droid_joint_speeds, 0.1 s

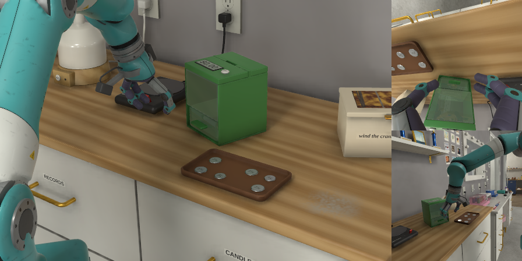R joints -65 39 73 -34 62 -65, 330 482 92, 33 13 -93, -53 85 -7, 56, tips 0 -36 113, 10 34 113, -10 34 114. Torso joints 517. Camera 173 -649 574, 18 89 -42, 98 -21 -2

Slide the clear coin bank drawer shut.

[-0.08, -0.23, 0.05, 0.09, 0.45, -0.24, 0.47, 0.000, 0.000, 0.000, 0.000, 0.000, 0.000, 0.000, 0.000, 0.000, 0.000]
